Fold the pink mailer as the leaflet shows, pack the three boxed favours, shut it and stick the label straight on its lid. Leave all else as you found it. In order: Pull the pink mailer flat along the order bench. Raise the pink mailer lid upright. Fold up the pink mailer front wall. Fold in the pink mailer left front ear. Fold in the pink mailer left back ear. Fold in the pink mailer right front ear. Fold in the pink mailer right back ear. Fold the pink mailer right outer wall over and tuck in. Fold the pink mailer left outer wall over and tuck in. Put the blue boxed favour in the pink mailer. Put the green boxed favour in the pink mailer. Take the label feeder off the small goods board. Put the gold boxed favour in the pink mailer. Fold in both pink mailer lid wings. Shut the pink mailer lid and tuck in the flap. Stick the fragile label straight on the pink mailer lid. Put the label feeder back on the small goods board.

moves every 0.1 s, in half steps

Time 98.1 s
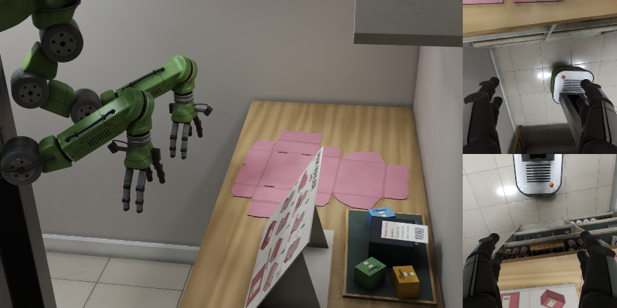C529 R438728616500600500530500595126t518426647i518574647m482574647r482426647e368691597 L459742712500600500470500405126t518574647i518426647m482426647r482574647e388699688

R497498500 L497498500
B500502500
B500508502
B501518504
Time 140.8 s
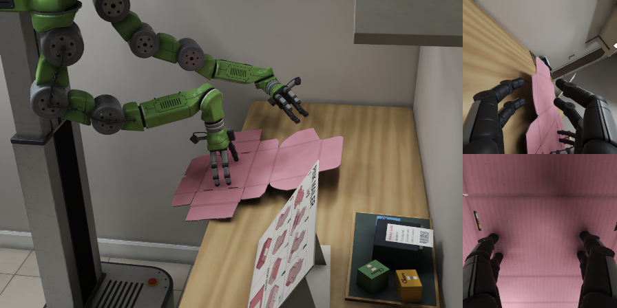C529 R491763704522597497517499599126t518425646i518573647m482574647r482426646e404702684 L551737757541511409455416470049t518533647i518467646m482467647r482533647e459697793

R486524497497500473500
R487524498498500477500t501505502i500497501
R490524498498500483500m500498500
R492524497499500490500i500498501
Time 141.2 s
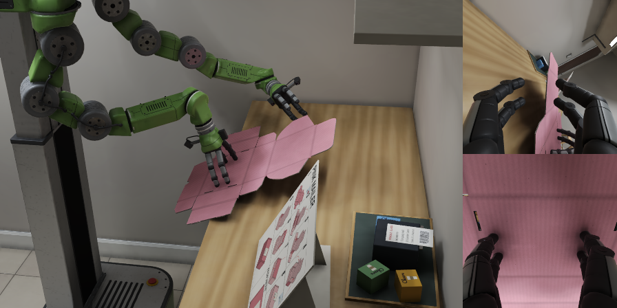C529 R490763704538592494516500599126t518425646i518573647m482574647r482426646e395706682 L550736757539510409454416471049t518533647i518467646m482467647r482533647e460695794

Rr500504502
Ri500498501
Rt501505502
hold
Rm500498501
Ri500498500
hold
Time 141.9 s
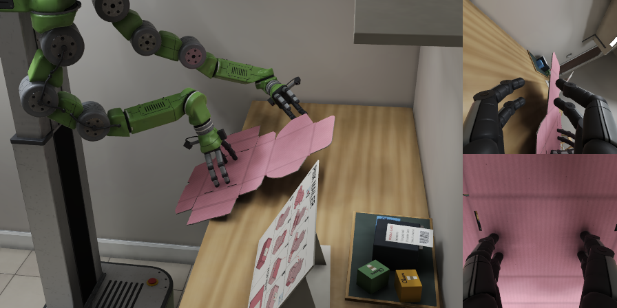C529 R490763704539592493517500599126t518425646i518574647m482574646r482426647e394706682 L551736757539510409454416471049t518533647i518467646m482467647r482533647e460695794

hold
R494522497
Rm500498502 L501502499
hold
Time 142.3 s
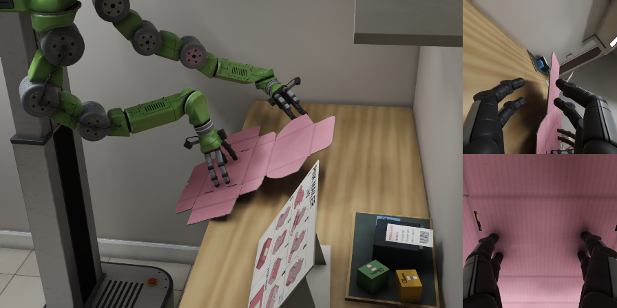C529 R490763704538592493517500599126t518425646i518574646m482574647r482426647e394706682 L551737757539510409454416471049t518533647i518467646m482467647r482533647e461695794

hold
Rt501506502i500497502m500497501
hold
hold
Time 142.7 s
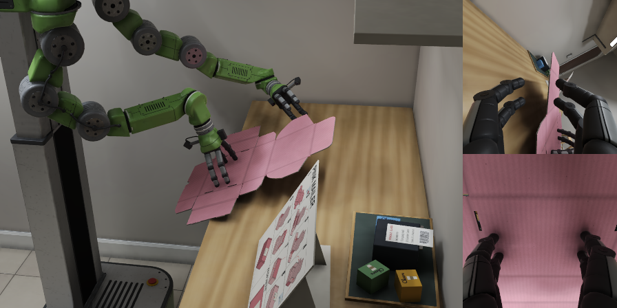C529 R490763704539592493517500599126t518426646i518574647m482574647r482426647e394706682 L551737757539510409454416471049t518533647i518467646m482467647r482533647e461695794

L497502465
L494502429
L489504412
Rm500498500 L489502412
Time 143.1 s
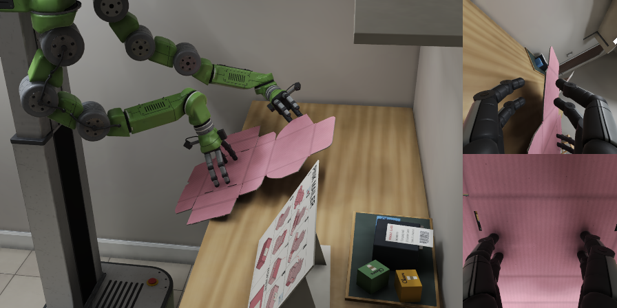C529 R490763704539592494517500599126t518426646i518574647m482574647r482426647e393706682 L549737743539510409454416471049t518533647i518467646m482467647r482533647e457699788

L488504418
L490504425
Rm500497501 L488502435
L489500442
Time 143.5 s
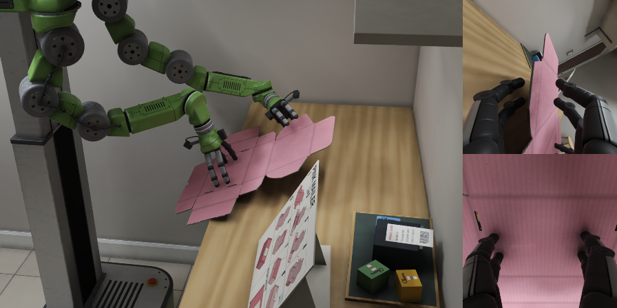C529 R490763704539592493517500599126t518426646i518574647m482574646r482426647e394706682 L547738728539510409454416471049t518533647i518467646m482467647r482533647e451703780

L489500444
R496522498503500503500 L489500447
R499522496505502511500t501506503i500497501 L487500468499502499500
R503520494507504519500 L488502490499504496500
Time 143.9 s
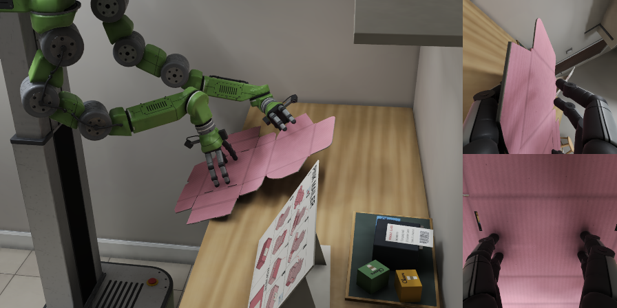C529 R490763704534594494517500598126t518426647i518574647m482574646r482426647e395706682 L544737720539509408453416472049t518533647i518467646m482467647r482533647e448705776

R509520495508504523500 L490502504500506494500
R511520495508502523500m500497502r500503501 L493502504502506493500
R519520493508502523500 L497502503500504494500
R524520491506502524500t501506502r500503501 L501504501500504494500
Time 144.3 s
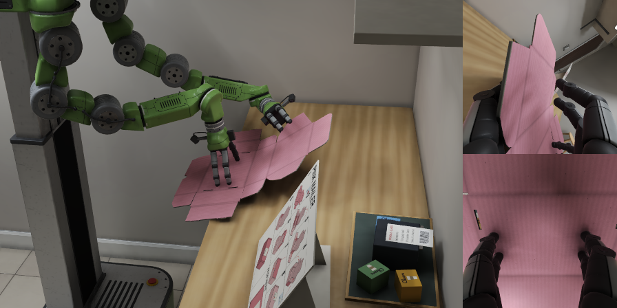C529 R492763704519598496518500598126t520426647i518574646m482575647r482426647e405702685 L542737721536508407448419473050t518533647i518467647m482467647r482533647e448706777

R530520491506500524500 L508504500500506494500
R533522491508500523500 L513506499500506494500
R534524490506500521500t498505501r500502501 L517502501502506493500i500501500
R531524490507500519500m500496501 L513500499502508490500m500502500
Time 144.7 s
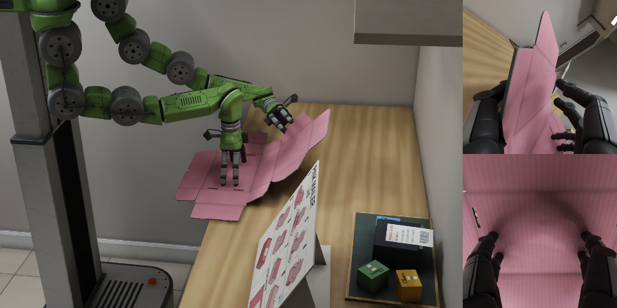C529 R498763703503600499518500598126t522425646i518575646m482575647r482427647e420697686 L544738721532506406443422475050t518533647i518467647m482465647r482533647e453704777

R517522492505500511500 L497490500505514482500
R503520494t497506502 L477482502506520475500m500504500
Rt496506503i500496502 L465478503507522469500m500505499
Rr500503502 L462480506505522468500
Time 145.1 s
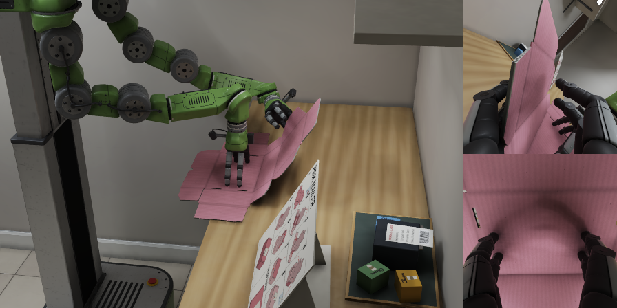C529 R500763703500600500519500598126t519426647i518574647m482574646r482426646e425695687 L539734722520505402426435481050t518533647i518467647m482464647r482533647e456702778

Rm500496502 L462486506505520468500m500506499
L462488506502518468500m500506499
Ri500496501m500495502 L462490506502516468500m500507499
Rt497505501 L462490506502516468500
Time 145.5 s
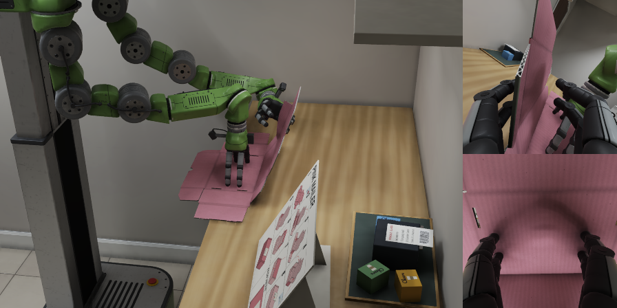C529 R500763703500600500519500598126t518426647i518574647m482574647r482426647e425695687 L531731724510504401411456490049t518533647i518467647m482465647r482533647e453703780

Rr500503501 L459492506501516469500m500508498
R496522496503498500500 L460496507499516470500
R494520497502498496500t499505502 L460498507499514473500
R493520496500500489500 L463500507501512475500
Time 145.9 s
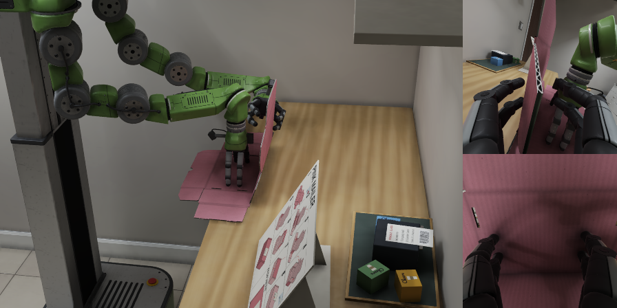C529 R500763703502600500518500598126t517426646i518574646m482574647r482426647e424695687 L523730726500503400403476499049t518533647i518467647m482468646r482533647e450705780

R492518497499500479500 L462502506501512477500
R490518495497498473500 L462504506501514477500
R489518497497498470500t499505502m500499500r500501500 L462506506501514477500
R489518497498498469500m500503499r500498499 L463508507501512477500
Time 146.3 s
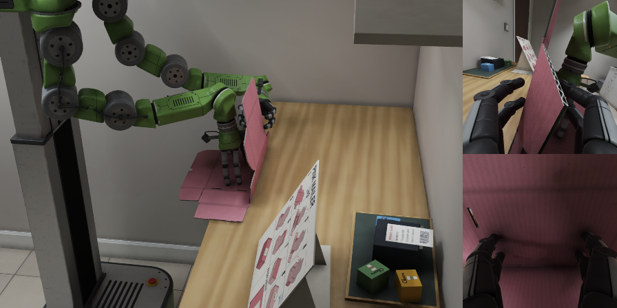C529 R499762703520598496519500598126t517426647i518575646m482570648r482428648e414700686 L515731727492504400401493508049t518533647i518467647m482469646r482533647e447707781

R489518497497498467500t500505502 L463512507501510477500m500504500
R489520497497498467500i500495502m500503499 L466518507502510476500
R492520497497498470500 L467522506502510476500m500503500
R492520497497498470500i500495503 L469524505502508476500
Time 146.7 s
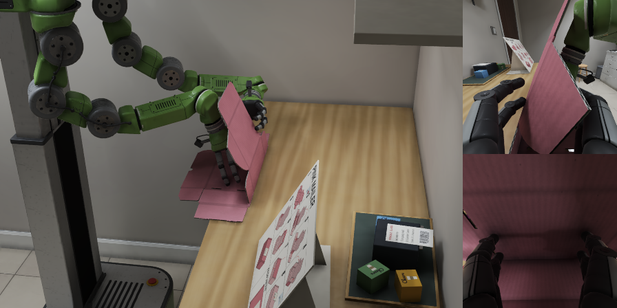C529 R498761703541591492519500598126t517425647i518575646m482573647r482426647e401705684 L507735729486507401402511514049t518533647i518467647m482469646r482533647e443710781

R490520495495498469500t501505502 L472526505505508476500
R492522497495498469500i500494503 L474526505504508475500m500502500
R492522497495498469500 L474528505504508475500
R492522497497498470500 L474530505504508475500m500502500
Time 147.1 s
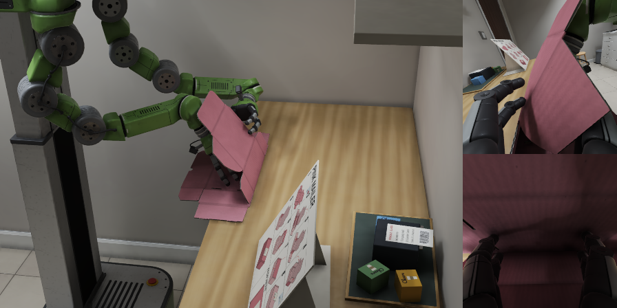C529 R498761703560580489518499598126t517425647i518575647m482573647r482426647e390709681 L501740731483513402406529520049t518533647i518467647m482468647r482533647e439712781

R492522497497498473500 L479532506505508473500m500502500
R494522497495498477500t502505502i500493502 L481532507504508472500m500502500
R496522496498498486500t503505502 L483532505502508473500
R499522496499498493500i500492502 L484532504502508476500
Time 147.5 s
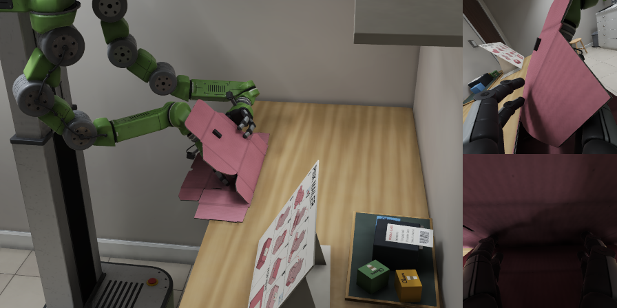C529 R497760703570570488518499598126t517425646i518575646m482573647r482426647e384712679 L497746732481518404415547525049t518533647i518467647m482466647r482533647e436714781

L491522503503504486500
Rt503506502 Lm500505499
hold
Ri500492503 Lm500507499
Rt504506502 Lm500508499
Rt504507502
Lm500509498
